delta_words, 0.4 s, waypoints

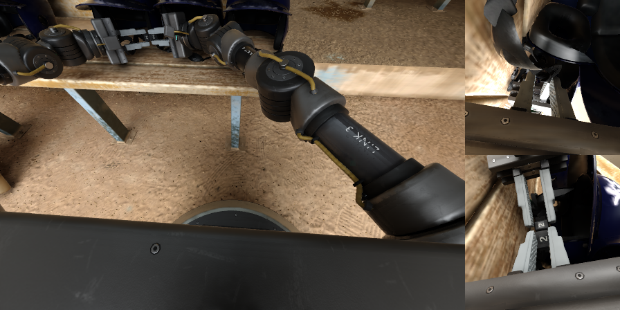R -255 268 614, -92 17 34, -7 -95 29, 18. L -289 267 604, 82 13 56, -5 -95 30, 22. Head 4 59. Camera 323, 0 86 52, 100 0 0

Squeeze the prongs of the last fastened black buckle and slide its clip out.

R right 5 down 1 away 4 tipaway 0 close 17 L left 7 down 1 away 3 cw 3 tipright 1 close 22
